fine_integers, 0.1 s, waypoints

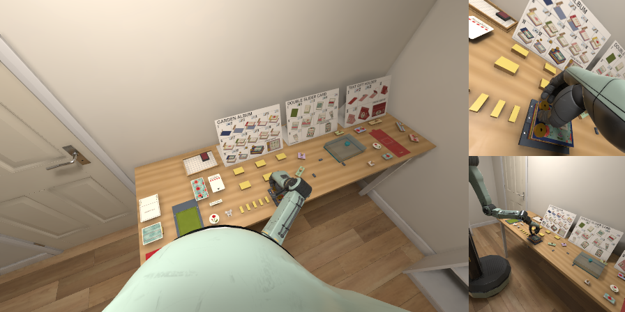R 516 -311 60, 2 0 -100, 100 1 2, 28, tips 19 32 149, 31 80 150, 9 80 150, -13 48 79. Base. Head -10 52. Camera 104 -13 928, 61 -11 -79, -17 -98 0
51568,-31142,5958,22003,22218,177,2828,1920,3235,14854,3111,7952,15027,855,7993,14981,-1330,4846,7935,0,0,0,-1757,9065

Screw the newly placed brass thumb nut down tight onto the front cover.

51550,-31129,5917,16281,26763,175,2722,1911,3225,14855,3107,7945,14931,857,7999,14977,-1331,4895,7870,-1,0,-4,-1599,9064
